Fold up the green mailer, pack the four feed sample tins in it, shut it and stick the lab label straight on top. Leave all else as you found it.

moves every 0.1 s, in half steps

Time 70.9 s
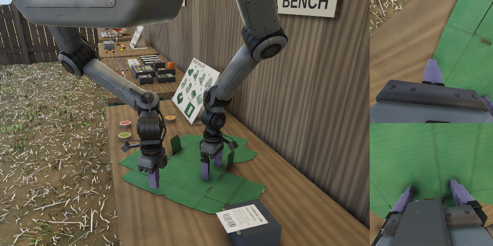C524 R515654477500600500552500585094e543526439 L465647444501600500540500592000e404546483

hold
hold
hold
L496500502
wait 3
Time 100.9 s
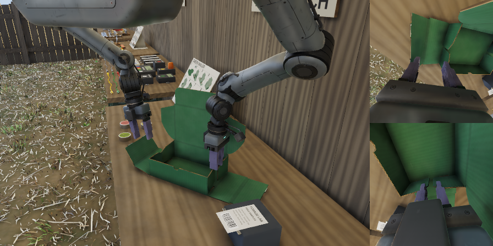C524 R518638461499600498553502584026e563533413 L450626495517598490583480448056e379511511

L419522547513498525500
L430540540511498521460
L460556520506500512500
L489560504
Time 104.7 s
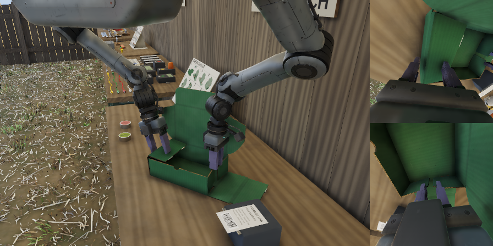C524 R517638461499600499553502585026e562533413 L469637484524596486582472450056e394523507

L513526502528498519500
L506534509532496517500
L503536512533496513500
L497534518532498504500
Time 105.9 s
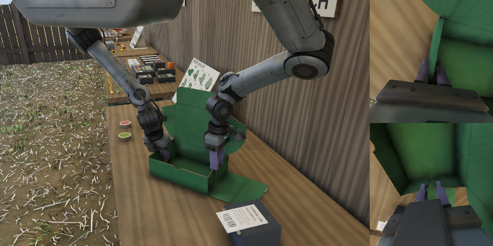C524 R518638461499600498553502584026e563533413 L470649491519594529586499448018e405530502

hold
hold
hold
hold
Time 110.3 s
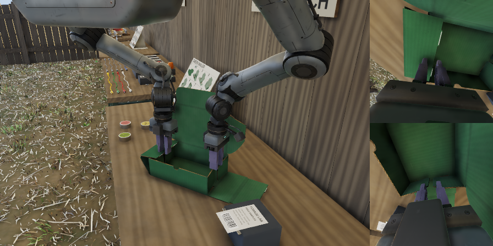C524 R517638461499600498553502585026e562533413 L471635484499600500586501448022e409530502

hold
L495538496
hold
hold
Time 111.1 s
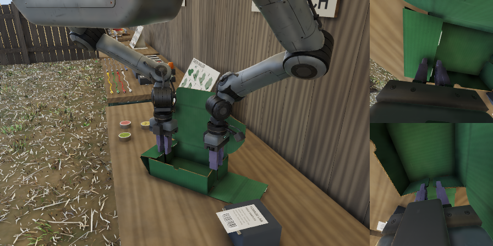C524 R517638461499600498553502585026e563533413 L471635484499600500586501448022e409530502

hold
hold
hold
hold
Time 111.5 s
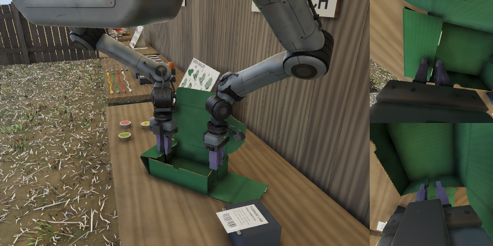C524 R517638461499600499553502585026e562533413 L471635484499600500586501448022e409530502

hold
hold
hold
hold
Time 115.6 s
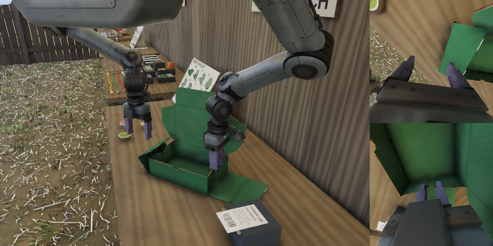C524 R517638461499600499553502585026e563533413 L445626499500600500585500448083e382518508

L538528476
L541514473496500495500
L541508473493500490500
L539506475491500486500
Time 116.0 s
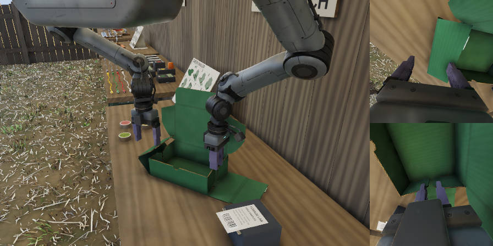C524 R518638461499600498553502585026e563533413 L455630493505600497585494448083e388522507

L539510475489500482500
L535518474487500478500
L533524477487500478500
L527528481487500478500
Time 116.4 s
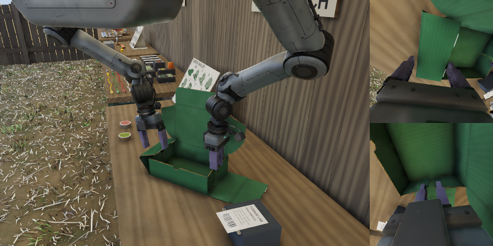C524 R518638461499600498553502585026e563533413 L463634488521597487583476449083e386525504

L524526485487500480500
L512518491494500488500
L517512488496500492473
hold
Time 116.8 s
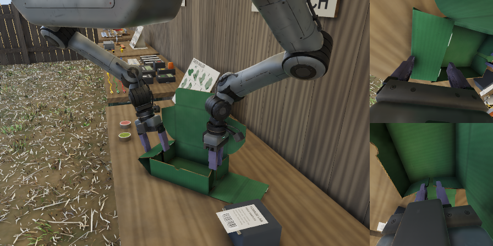C524 R517638461499600499553502584026e562533413 L464637488526595484581470451083e385527503

hold
hold
L507504490
hold
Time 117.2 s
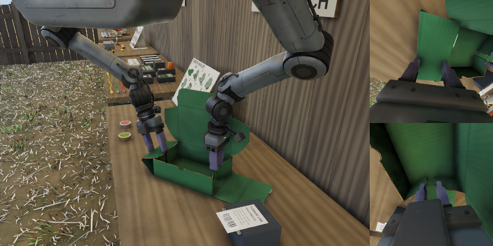C524 R518639461499600499554501584028e563533413 L465637488526595484581469451057e385527503

hold
hold
L529504479502500504500
L547506471507500510500e562514502
L547518475516500512500
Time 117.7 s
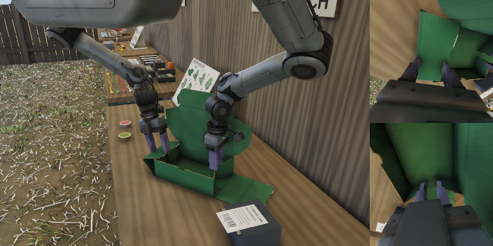C524 R518638462500600499554501584028e563533412 L468636486521597487583475450058e391528503

L528532489526500512500
L507548500530498513500
L504564508536496512500
R504500495500500500500 L505500494502500501500
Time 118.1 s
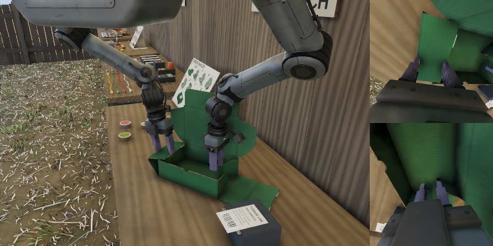C524 R518639461500600499554501584028e562533412 L472636485517598496583483447056e396529503

hold
R503498500 L502504497
hold
hold
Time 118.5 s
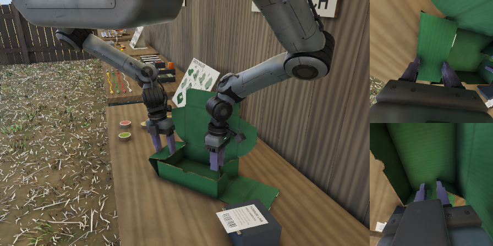C524 R518639461500600499554501584028e563533412 L472636484517598496583484447057e397529503

hold
R502480497500500500540
R510460493499500502540
R526468485499500502540
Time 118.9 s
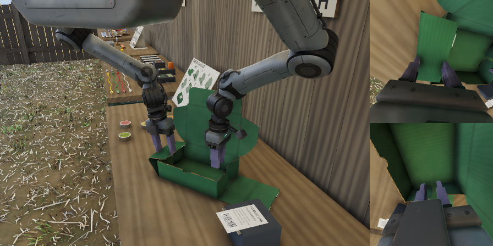C524 R519634460500600499553501584028e565532411 L473636484517598496583483447057e397529503

R538486476499502502540
R538498473499502502534
R531504479
R517514488
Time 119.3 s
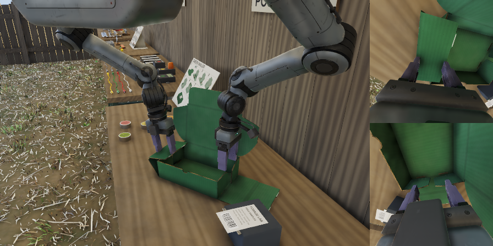C524 R527633455499600498554502584076e571529405 L473636484517598496583483447057e397529503

R506522495500500500489
R500522500
R499518502501500498500
R502516501
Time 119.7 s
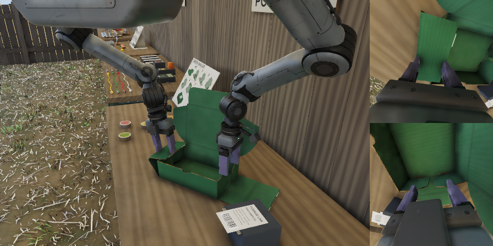C524 R528636454499600498554502584076e570530405 L473636484517598496583483447057e397529503

R500520500503498500500
R498516496
hold
R499516494497500500500
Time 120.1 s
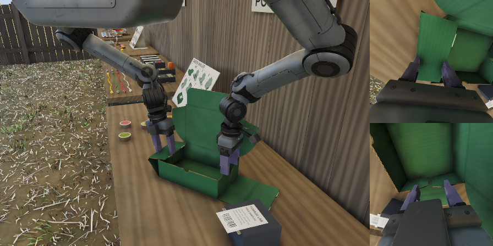C524 R528637455500600501554500584063e570530404 L472636484517599496583484447057e397529503

hold
hold
hold
R498516493 L487496508495502504516
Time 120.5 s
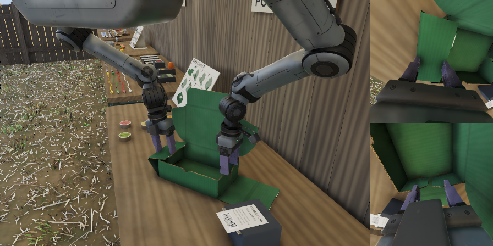C524 R528637455500600500554500584064e570530405 L472636484516599496583484447057e397529503

R496516492 L476490515489504504532
L480490513
R496516492499500502497
L497500498499500502500
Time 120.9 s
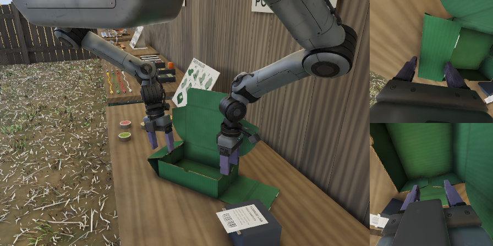C524 R528637455500600500554499584064e570530404 L469634486515598491583483446070e395527504

hold
L498500499
L498502496500500497500
L498510496491500486500
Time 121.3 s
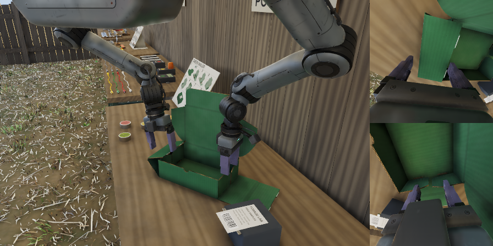C524 R528637455500600500554500584060e570530404 L470635486517598490582480446089e395527504

L497516498484500475500
R496514492497500500503 L497516500480500470500
R496514492497500500503 L501514498480500470500
R496514492499500502503 L500508500489500482500
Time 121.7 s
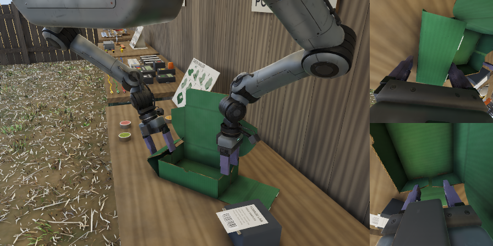C524 R528637455500600500554500584060e570530405 L470638486536590477576457451089e386528502

R496514492499500502503 L498502499496500492500
R496514492499500502503
hold
hold
hold
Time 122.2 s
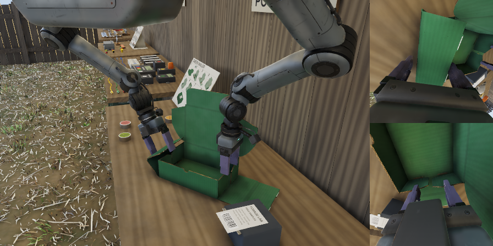C524 R528637455500600501554500584062e570530404 L470638486538589476575455451089e385528502

L506498492495500496506
L516492485492500491500
L522486481491500486500
L524482478489500484500
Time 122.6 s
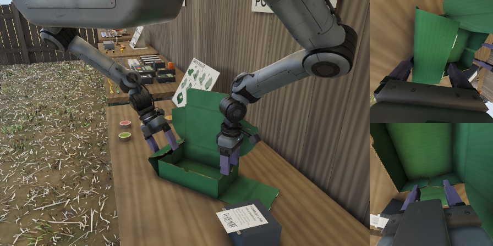C524 R528637455500600501554500584062e570530404 L473636484544586472572448453089e384529501

L528484476491500488500
L533486477
L522492484
hold
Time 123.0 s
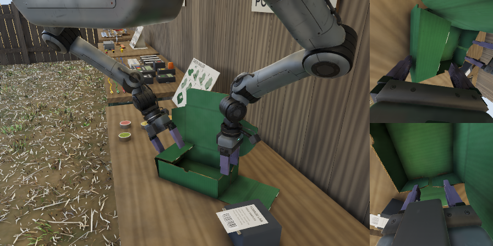C524 R528637455500600501554500584062e570530404 L479633480548582469569443455094e386530500

hold
hold
hold
L498500499500500500474
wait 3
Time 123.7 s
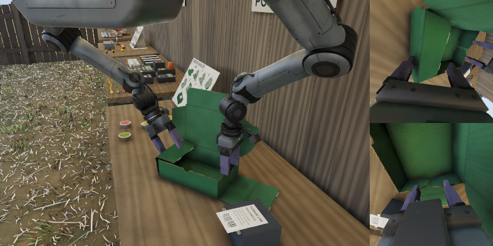C524 R528637455500600500554500584062e570530404 L479633480548582469569443455076e386530500

hold
hold
L496504499505500506488
L494512501513500520500
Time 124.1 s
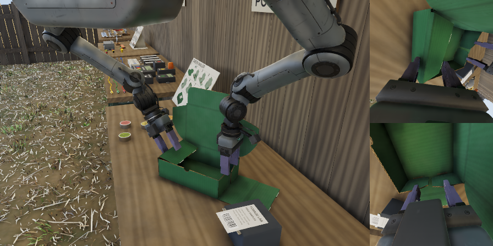C524 R528637455500600500554500584062e570530404 L479634480544585471571447454057e386530501

L494514501517500528500
L493514502520500530500
L494512501519500527500
L501510496514500521500
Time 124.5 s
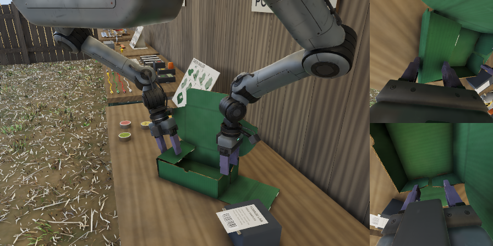C524 R528637455500600501554500584062e570530404 L478636481526595484580469448057e395531502

L505514496517500518500
L507522500524500518500
L506530505531498516500
L503536510533498513500
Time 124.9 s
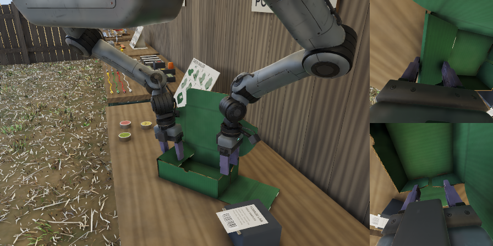C524 R528637455500600501554500584062e570530404 L480640481515599499583487445056e405533499

L499536514532498507500
L493534520530498500500e517508488
L487528523528498493460e502502497
L486522525523498490460
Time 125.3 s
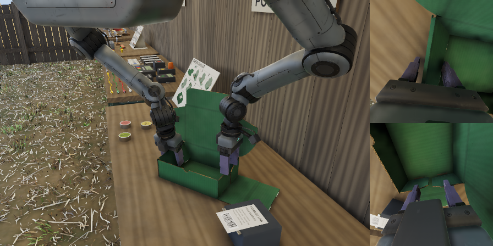C524 R528637455500600501554500584062e570530404 L479648486515596524584500445057e410535497

L488514516514500491460
L494504508506500495500
L498498503504500498460
L497496500502500501472
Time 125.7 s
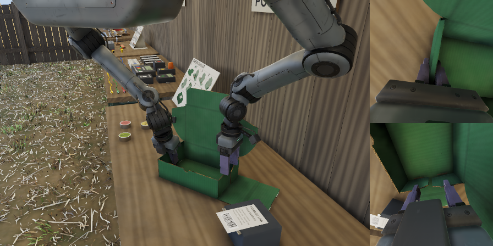C524 R528637455500600501554500584062e570530404 L478649488519594529584500445016e408535497

hold
L496498499
L496498499498500499500
L496498499
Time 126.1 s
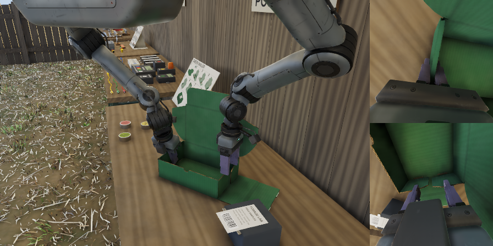C524 R528637455500600501554500584062e570530404 L478648488518594529584501445013e408535497

hold
hold
L500506503508500493507
L504512508518500486500
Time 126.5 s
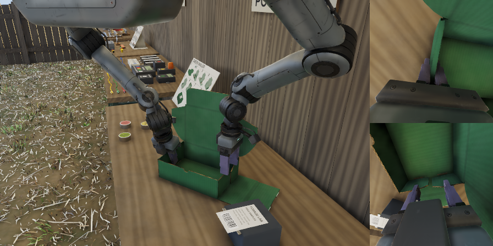C524 R528637455500600501554500584062e570530404 L478649488519594530584500445013e409535497

L506516509524500485500
L506522509521500486500
L505528506516500489507
L503528502
